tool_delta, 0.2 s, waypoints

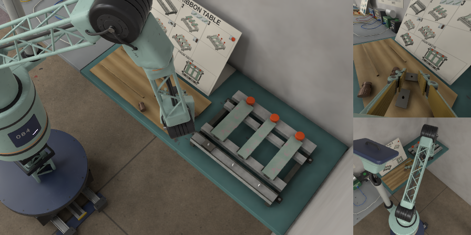R 49 1311 891, -4 63 78, 100 0 5, 43. Base. Camera 1349, 4 86 51, 100 -5 0

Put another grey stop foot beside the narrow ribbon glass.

R512500491500500500487 B500500500
